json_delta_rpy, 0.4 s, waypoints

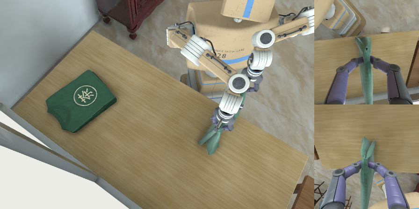R 479 -143 1109, 6 7 -100, -68 -73 -10, 4, tips 0 -13 144, 0 7 144. L 309 16 1108, 7 7 -99, 68 73 10, 4, tips 0 11 144, 0 -9 144. Base. Camera 775 -461 2117, -39 5 -92, 11 99 1

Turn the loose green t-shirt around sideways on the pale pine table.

{"right": {"position": {"x": -5.6, "y": -11.9, "z": 43.8}, "rotation": {"roll": 9.3, "pitch": -8.5, "yaw": -11.5}, "grip": 0.00, "thumb": {"thumb_x": 0.0, "thumb_y": 21.0, "thumb_z": -11.0}, "index": {"index_x": 0.0, "index_y": -27.9, "index_z": -16.9}}, "left": {"position": {"x": 28.6, "y": 18.1, "z": 44.5}, "rotation": {"roll": 9.2, "pitch": -8.4, "yaw": -11.5}, "grip": 0.00, "thumb": {"thumb_x": 0.0, "thumb_y": -19.9, "thumb_z": -10.3}, "index": {"index_x": 0.0, "index_y": 28.3, "index_z": -16.6}}, "base": {"forward": -0.1, "left": -0.1, "turn_left": 0.0}}
